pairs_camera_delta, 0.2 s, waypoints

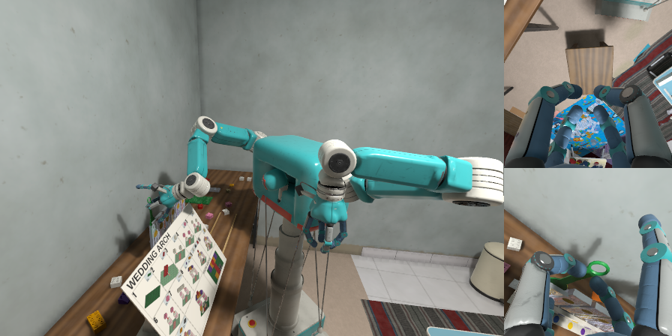R -382 135 872, -89 36 27, 15 -33 93, 10, tips 0 -12 111, 75 0 122, 0 12 111, -75 0 122. L 170 180 560, -3 94 33, 13 -33 94, 23, tips 0 18 123, 18 0 123, 0 -18 123, -18 0 123. Base. Camera 710, 3 -94 -33

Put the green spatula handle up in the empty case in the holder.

R: position x=-1 y=+19 z=+8 rotation rx=-1.3 ry=+2.8 rz=-8.0 grip=-10 thumb thumb_x=+0 thumb_y=+7 thumb_z=-5 index index_x=+0 index_y=+0 index_z=+0 middle middle_x=+0 middle_y=-10 middle_z=-7 ring ring_x=+0 ring_y=+0 ring_z=+0 | L: position x=+0 y=+0 z=+0 grip=-1 thumb thumb_x=+0 thumb_y=+0 thumb_z=+0 index index_x=+0 index_y=+0 index_z=+0 middle middle_x=+0 middle_y=+0 middle_z=+0 ring ring_x=+0 ring_y=+0 ring_z=+0 | base forward=+0 left=+0 turn_left=+0.0
